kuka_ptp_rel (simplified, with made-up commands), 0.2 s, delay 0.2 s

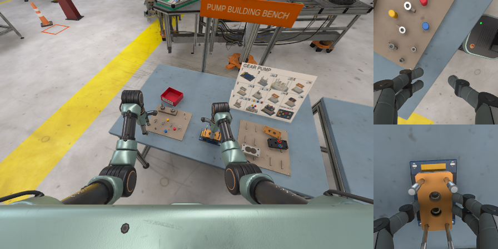R joints 24 -10 66 -9 -89 22, 548 -156 37, 1 0 -100, 95 -31 1, 49, tips 0 -33 145, 12 32 146, -12 32 146. L joints 23 -2 84 -3 -107 11, 535 225 121, 0 1 -100, -98 -19 0, 40, tips 0 29 146, 12 -28 147, -12 -28 147. Torso joints 886. Base. Head 0 56. Camera 126 0 777, 55 0 -83, 0 -100 0

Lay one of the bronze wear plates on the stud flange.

R: PTP_REL {A1 0.08, A2 0.03, A3 -0.59, A4 0.03, A5 0.50, A6 0.08}
R: GRIP(34.1)
R: SET_thumb({thumb_x 0.0, thumb_y -25.3, thumb_z 9.4})
R: SET_index({index_x 0.0, index_y 21.0, index_z 6.5})
R: SET_middle({middle_x 0.0, middle_y 21.0, middle_z 6.5})
L: GRIP(40.0)
